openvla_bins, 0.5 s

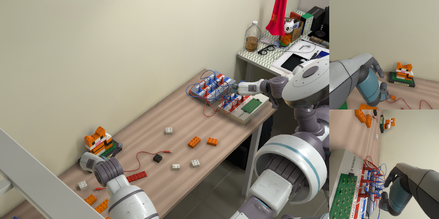R 386 -107 2219, -19 -11 98, -98 1 -19, 7, tips 24 39 133, 26 77 135, 9 54 93. L -256 215 1724, 19 20 96, 95 21 -23, 7, tips 24 -39 133, 26 -78 135, 9 -54 93. Camera 1560, -1 -73 -68

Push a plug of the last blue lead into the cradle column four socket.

129 108 111 72 136 153 15 128 128 128 128 128 128 128 128 128 48 164 128 131 77 80 13 128 128 128 128 128 128 128 128 128
